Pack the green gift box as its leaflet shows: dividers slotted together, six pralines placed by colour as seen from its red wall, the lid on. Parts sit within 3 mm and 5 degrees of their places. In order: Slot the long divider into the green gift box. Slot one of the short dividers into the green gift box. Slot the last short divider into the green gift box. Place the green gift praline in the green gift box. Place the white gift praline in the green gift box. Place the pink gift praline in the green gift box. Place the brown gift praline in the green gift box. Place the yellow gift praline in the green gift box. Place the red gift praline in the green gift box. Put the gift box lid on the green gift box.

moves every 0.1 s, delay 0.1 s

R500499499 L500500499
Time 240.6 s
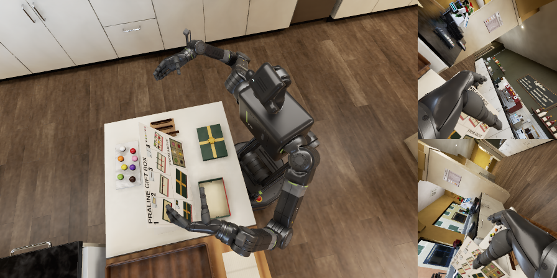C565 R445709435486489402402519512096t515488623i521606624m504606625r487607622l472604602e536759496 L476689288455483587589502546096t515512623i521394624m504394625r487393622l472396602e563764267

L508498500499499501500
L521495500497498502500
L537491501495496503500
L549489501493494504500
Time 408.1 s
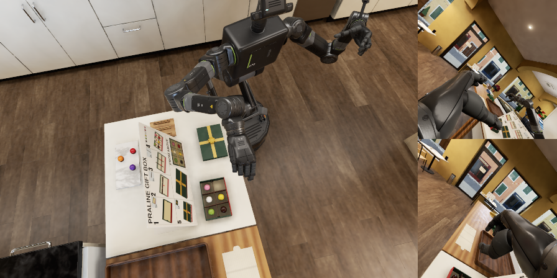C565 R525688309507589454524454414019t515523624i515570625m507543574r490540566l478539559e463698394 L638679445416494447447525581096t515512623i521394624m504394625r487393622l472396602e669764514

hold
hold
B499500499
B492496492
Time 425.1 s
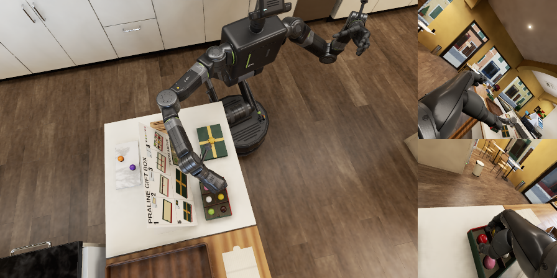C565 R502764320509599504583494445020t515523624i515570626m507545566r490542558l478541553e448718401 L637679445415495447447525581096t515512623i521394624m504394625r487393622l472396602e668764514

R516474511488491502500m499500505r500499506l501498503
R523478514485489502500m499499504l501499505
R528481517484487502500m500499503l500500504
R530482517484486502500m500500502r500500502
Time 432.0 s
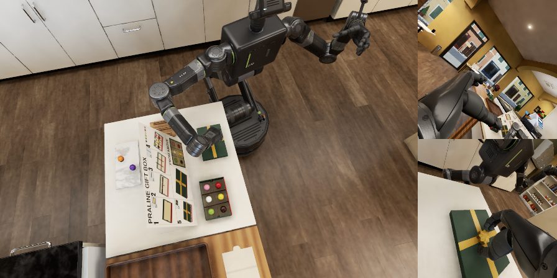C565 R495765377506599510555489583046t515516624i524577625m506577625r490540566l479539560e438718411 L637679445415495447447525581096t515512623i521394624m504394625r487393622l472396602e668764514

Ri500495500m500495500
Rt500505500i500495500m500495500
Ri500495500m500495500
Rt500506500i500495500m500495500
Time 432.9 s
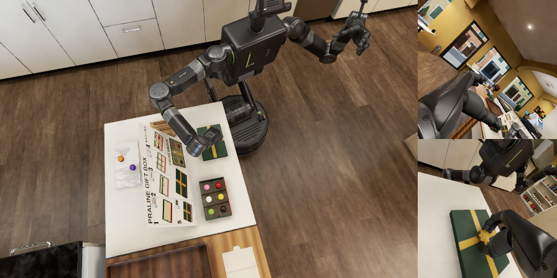C565 R495765376506599509555489583033t515522625i524571626m506570626r490540566l479539560e438718411 L637679445415495447447525581096t515512623i521394624m504394625r487393622l472396602e668764514

Rt500504499i500498499m500498499
Rt500510498i499494499m500495498r500500499l500500499
Rt501516495i499491498m500492497r500500497l501500497
Rt501520495i499490498m500490497
Rr500500497l501501497
Rr500500497l501500497
Rl501500498
R500499501r500500497l500500498
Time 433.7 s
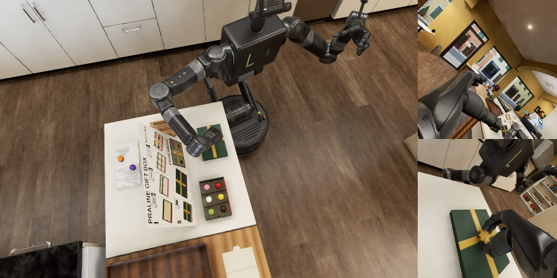C565 R495766376506599509555489583030t515524625i524569625m506568625r490540562l479540555e438718411 L637679445415495447447525581096t515512623i521394624m504394625r487393622l472396602e668764514

R500495501
R500488501r500501497l500500498
R500481500
R500477500r500501498l500501498
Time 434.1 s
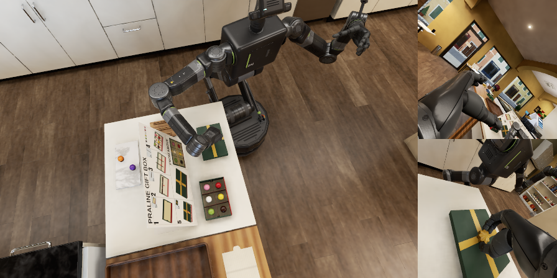C565 R495763377506599510555488583030t515524625i524569625m506568625r490540559l479540553e438718411 L637679445415495447447525581096t515512623i521394624m504394625r487393622l472396602e668764514

R500477501
R501482501
R501489501t502519495r500501499l500501499
hold
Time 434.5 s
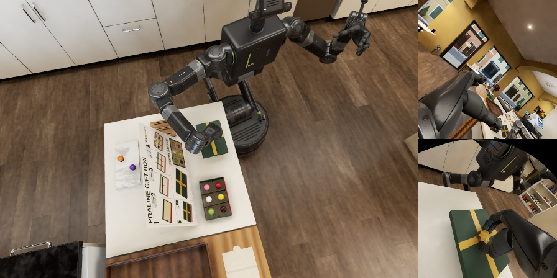C565 R495756377507599510555488583030t515524625i524569625m506568625r490541557l478541552e438717411 L637679445415495447447525581096t515512623i521394624m504394625r487393622l472396602e668764514

hold
Rr500501499
R501498500
R504493496497504500500
R508487491493508501500
R513483486489513502500
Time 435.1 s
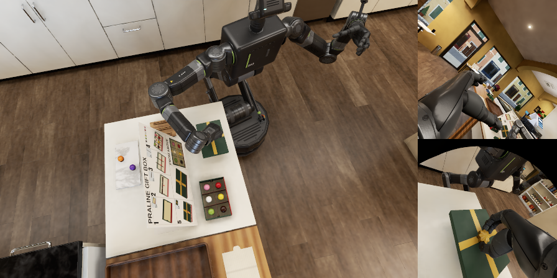C565 R495755376507599509556489582030t515524625i524569625m506568625r490542556l478541551e439717411 L637679445415495447447525581096t515512623i521394624m504394625r487393622l472396602e668764514

R517481483488515502500
R519481481487517501500e499492500
R519480480486517499500
R519481479486517498500
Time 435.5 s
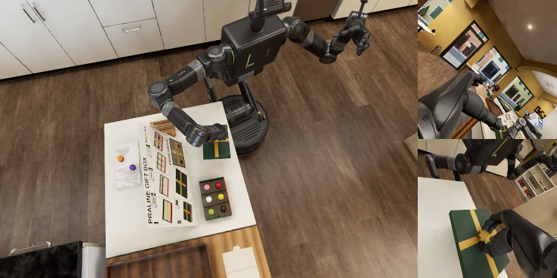C565 R501749369505600494571501571030t515524625i524569625m506568625r490542556l478541551e439715411 L637679445415495447447525581096t515512623i521394624m504394625r487393622l472396602e668764514

R519481478487517497500
R520482477487517495500
R520482477487517494500
R519482476488517493500
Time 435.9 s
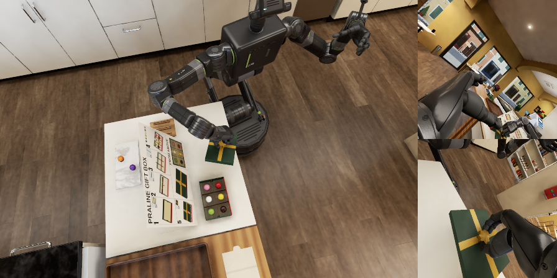C565 R508742360505597476585509552030t515524625i524569625m506568625r490542556l478541551e439714410 L637679445415495447447525581096t515512623i521394624m504394625r487393622l472396602e668764514

R519481475489517492500
R520481473490518491500
R521481472492518490500
R521481471493518490500
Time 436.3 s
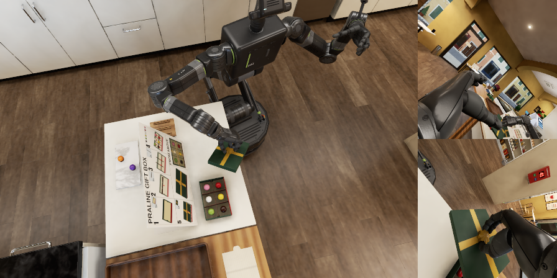C565 R516735350507592461595506530030t515524625i524569625m506568625r490542556l478541551e440713409 L637679445415495447447525581096t515512623i521394624m504394625r487393622l472396602e668764514

R520480469495518489500
R520480468496518489500
R520481467498518488500e513494487
R519482466499518488500e514493487
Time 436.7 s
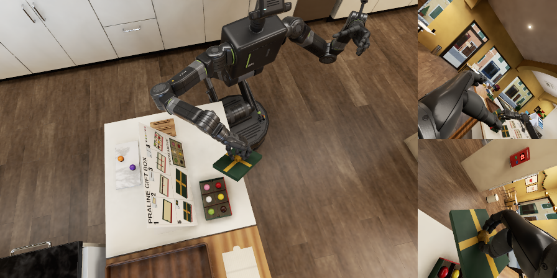C565 R524728338509588453600494507030t515524625i524569625m506568625r490542556l478541551e444712405 L637679445415495447447525581096t515512623i521394624m504394625r487393622l472396602e668764514

R518481465500518488500
R516482464500518488500t503519495i498491498
R515483463500518488500
R510487461500519489500
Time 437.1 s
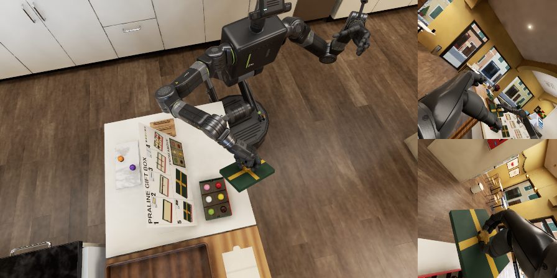C565 R531721324511587451596479484030t515524625i524569625m506568625r490542556l478541551e450710400 L637679445415495447447525581096t515512623i521394624m504394625r487393622l472396602e668764514

R505490461500519489500
R498495466501520490500
R492500473501519490500
R486505479502520491500
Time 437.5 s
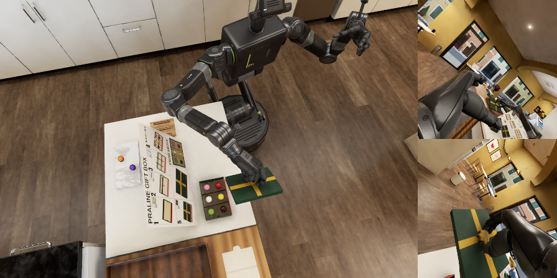C565 R534717310511586449585466461030t516524625i524569625m506568625r490542556l478541551e457709395 L637679445415495447447525581096t515512623i521394624m504394625r487393622l472396602e668764514

R482508483502520491500
R480510487503520491500e494501504
R480511489504519491500e495501503
R480512492504519492500e495502503
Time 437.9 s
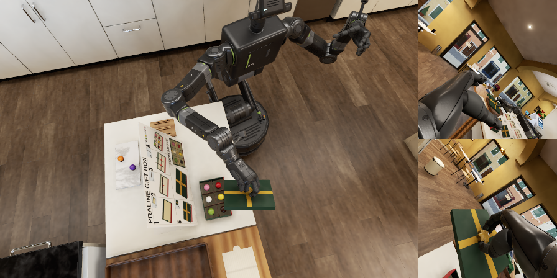C565 R528720302509586450568458439030t516524625i524569625m506568625r490542556l478541551e456710395 L637679445415495447447525581096t515512623i521394624m504394625r487393622l472396602e668764514

R480512494505519492500e495503504
R480513495506520492500t500519495m500492497
R479513496507520492500
R479515497507520493500
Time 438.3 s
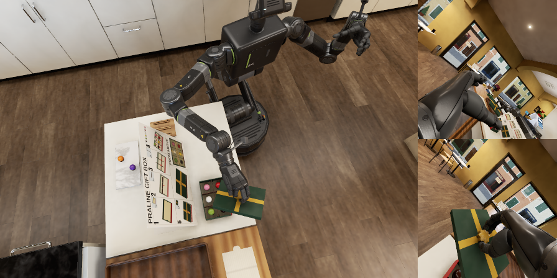C565 R520725299506589454546457422030t516524625i524569625m506568625r490542556l478541551e454710397 L637679445415494447447525581096t515512623i521394624m504394625r487393622l472396602e668764514

R480514497507519494500
R481513498507519494500
R481513498508519494500
R481513499508519494500
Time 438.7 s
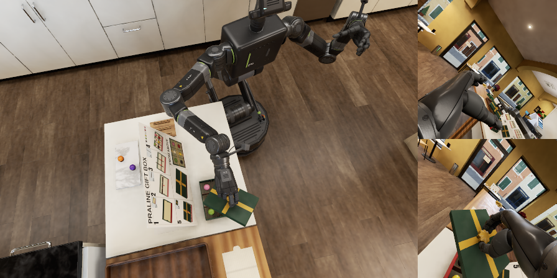C565 R513731298503592462521462410030t515524625i524569625m506568625r490542556l478541551e454712396 L637679445415495447447525581096t515512623i521394624m504394625r487393622l472396602e667764514

R481514500509519495500
R482514500509519495500
R483514500509519495500
R483514500509519496500
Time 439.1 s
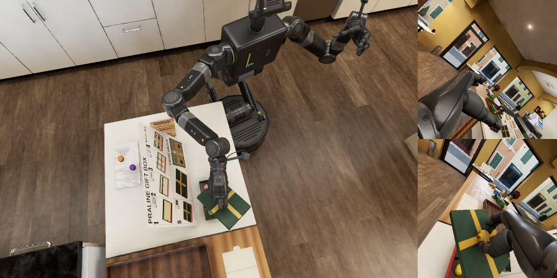C565 R505737297502596472494472404030t515524625i524569625m506568625r490542556l478541551e456712395 L637679445415495447447525581096t515512623i521394624m504394625r487393622l472396602e667764514

R483514501509519497500
R484514501509519497500e511497493
R484515501510519497500
R485516501510519497500
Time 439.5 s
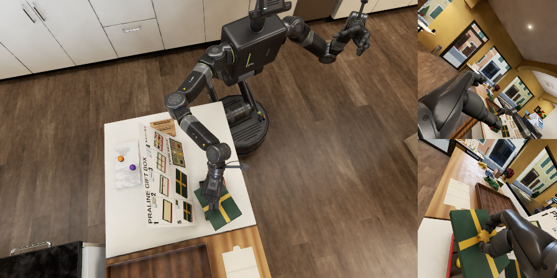C565 R499744297502599483469485406030t515524625i524569625m506568625r490542556l478541551e460712393 L637679445415495447447525581096t515512623i521394624m504394625r487393622l472396602e668764514

R486516501510519498500
R489515501508516499500
R493512501506513499500
R497506501504507500500
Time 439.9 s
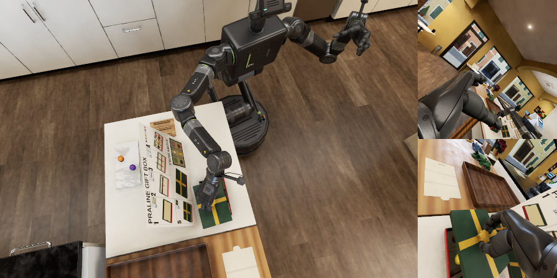C565 R494750298502600496447497415030t515524625i524569625m506568625r490542556l478541551e466712390 L637679445415495447447525581096t515512623i521394624m504394625r487393622l472396602e668764514

hold
hold
hold
hold
hold
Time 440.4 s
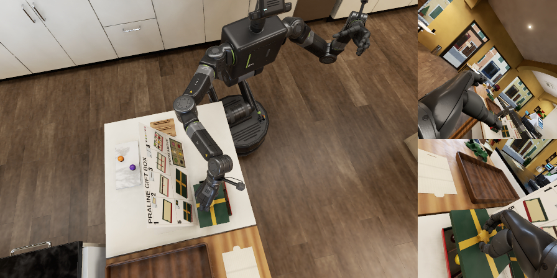C565 R493752298502600499442500419030t515524625i524569625m506568625r490542556l478541551e468713388 L637679445415495447447525581096t515512623i521394624m504394625r487393622l472396602e668764514

hold
R499498501
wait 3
R502499505
R505501509
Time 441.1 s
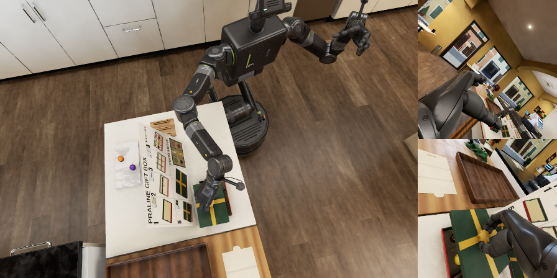C565 R493752298502600499442500419030t515524625i524569625m506568625r490542556l478541551e468713388 L637679445415495447447525581096t515512623i521394624m504394625r487393622l472396602e668764514

R506502512499500500500
R506502512
R506502511
R506503510
